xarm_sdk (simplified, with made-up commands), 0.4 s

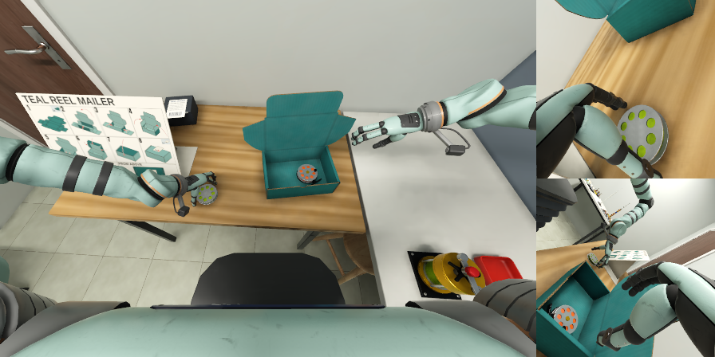R 440 -260 221, 19 37 -91, -8 93 36, 62, tips 13 2 104, 18 76 105, 3 77 105. L 392 214 26, 0 0 -100, -85 53 0, 81, tips 12 16 101, 17 -85 106, 4 -93 104. Base. Head 0 53. Camera 124 0 583, 50 0 -87, 0 -100 0
right.set_servo_cartesian([440.1, -260.1, 220.7, 158.3, 11.8, -179.8])
right.set_gripper_position(649)
right.move_thumb(12.7, 2.1, 104.2)
right.move_index(18.2, 75.8, 105.0)
right.move_middle(3.4, 76.6, 104.7)
left.set_servo_cartesian([392.5, 214.5, 25.6, 179.9, -0.1, -122.1])
left.set_gripper_position(850)
left.move_thumb(12.4, 15.6, 101.0)
left.move_index(17.3, -84.5, 105.7)
left.move_middle(3.7, -93.4, 103.5)
base.move(0.0, 0.0, 0.0)
head.move(-0.1, 53.4)

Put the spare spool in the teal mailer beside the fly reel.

right.set_servo_cartesian([439.9, -260.2, 220.7, 158.2, 11.8, -179.8])
right.set_gripper_position(652)
right.move_thumb(13.1, 2.4, 103.8)
right.move_index(18.1, 75.9, 105.0)
right.move_middle(3.4, 76.2, 104.6)
left.set_servo_cartesian([392.2, 214.7, 13.0, 180.0, -0.1, -122.0])
left.set_gripper_position(796)
left.move_thumb(12.3, 4.1, 104.9)
left.move_index(18.2, -79.0, 105.8)
left.move_middle(3.7, -85.7, 104.6)
base.move(0.0, -0.1, 0.0)
